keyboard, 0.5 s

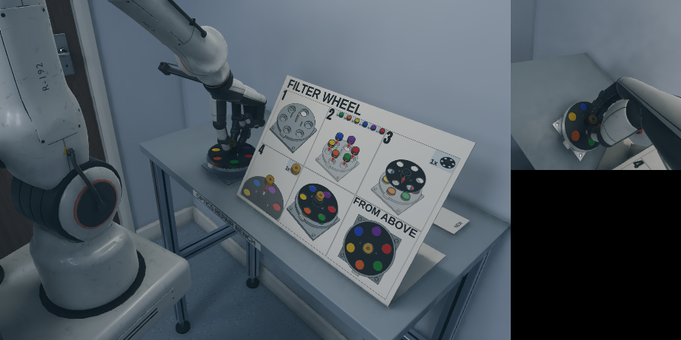R -56 466 893, -1 100 -1, 51 1 86, 26, tips 21 41 177, 33 88 178, 9 90 178, -14 57 94, -31 56 85. Base. Camera 1408, 0 53 85, 100 0 0

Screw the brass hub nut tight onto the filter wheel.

> x10 thumb 0 1 0 index 0 -1 -1 middle 0 -8 0
